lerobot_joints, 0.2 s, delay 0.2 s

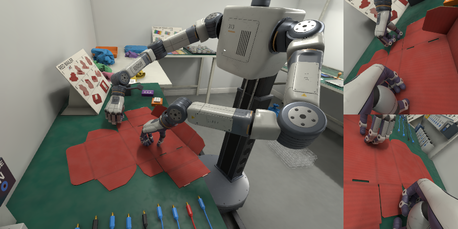R joints 56 38 -76 70 93 -39 -40, 624 -162 -2, 4 6 -100, 54 84 7, 6, tips 16 17 107, 19 31 83, 6 44 74, -10 40 66, -22 39 60. L joints 53 35 -76 94 60 -46 -1, 532 49 18, 0 0 -100, -54 84 0, 20, tips 15 -29 125, 21 -64 126, 4 -65 125, -12 -65 122, -28 -67 109. Torso joints 730. Base. Camera 773 556 496, -45 -73 -52, -87 49 6
{"right_j1.pos": 56.2, "right_j2.pos": 37.6, "right_j3.pos": -76.2, "right_j4.pos": 70.1, "right_j5.pos": 93.4, "right_j6.pos": -38.8, "right_j7.pos": -40.1, "right_grip.pos": 6, "right_thumb_x.pos": 16.0, "right_thumb_y.pos": 17.0, "right_thumb_z.pos": 106.5, "right_index_x.pos": 19.1, "right_index_y.pos": 31.4, "right_index_z.pos": 83.2, "right_middle_x.pos": 5.9, "right_middle_y.pos": 43.8, "right_middle_z.pos": 74.0, "right_ring_x.pos": -10.1, "right_ring_y.pos": 40.0, "right_ring_z.pos": 66.4, "right_little_x.pos": -21.7, "right_little_y.pos": 39.4, "right_little_z.pos": 59.9, "left_j1.pos": 52.7, "left_j2.pos": 34.6, "left_j3.pos": -76.3, "left_j4.pos": 93.6, "left_j5.pos": 59.8, "left_j6.pos": -46.3, "left_j7.pos": -0.6, "left_grip.pos": 21, "left_thumb_x.pos": 14.9, "left_thumb_y.pos": -29.1, "left_thumb_z.pos": 124.7, "left_index_x.pos": 21.0, "left_index_y.pos": -64.0, "left_index_z.pos": 125.7, "left_middle_x.pos": 3.8, "left_middle_y.pos": -64.5, "left_middle_z.pos": 125.2, "left_ring_x.pos": -12.5, "left_ring_y.pos": -64.6, "left_ring_z.pos": 121.8, "left_little_x.pos": -27.7, "left_little_y.pos": -67.3, "left_little_z.pos": 109.3, "t1.pos": 729.7, "forward.pos": 0.0, "left.pos": 0.0, "turn_left.pos": 0.0}

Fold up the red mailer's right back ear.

{"right_j1.pos": 57.7, "right_j2.pos": 36.4, "right_j3.pos": -78.3, "right_j4.pos": 70.1, "right_j5.pos": 92.7, "right_j6.pos": -38.0, "right_j7.pos": -37.7, "right_grip.pos": 6, "right_thumb_x.pos": 16.0, "right_thumb_y.pos": 16.5, "right_thumb_z.pos": 107.1, "right_index_x.pos": 19.1, "right_index_y.pos": 31.4, "right_index_z.pos": 83.1, "right_middle_x.pos": 5.9, "right_middle_y.pos": 43.8, "right_middle_z.pos": 74.1, "right_ring_x.pos": -10.1, "right_ring_y.pos": 39.9, "right_ring_z.pos": 66.4, "right_little_x.pos": -21.5, "right_little_y.pos": 39.4, "right_little_z.pos": 60.0, "left_j1.pos": 51.7, "left_j2.pos": 34.4, "left_j3.pos": -76.8, "left_j4.pos": 91.8, "left_j5.pos": 60.0, "left_j6.pos": -44.7, "left_j7.pos": -2.0, "left_grip.pos": 23, "left_thumb_x.pos": 12.1, "left_thumb_y.pos": -27.0, "left_thumb_z.pos": 125.1, "left_index_x.pos": 21.0, "left_index_y.pos": -65.3, "left_index_z.pos": 125.7, "left_middle_x.pos": 3.7, "left_middle_y.pos": -65.1, "left_middle_z.pos": 125.7, "left_ring_x.pos": -12.5, "left_ring_y.pos": -65.1, "left_ring_z.pos": 121.8, "left_little_x.pos": -27.7, "left_little_y.pos": -67.5, "left_little_z.pos": 109.2, "t1.pos": 729.1, "forward.pos": 0.1, "left.pos": 0.1, "turn_left.pos": 0.0}
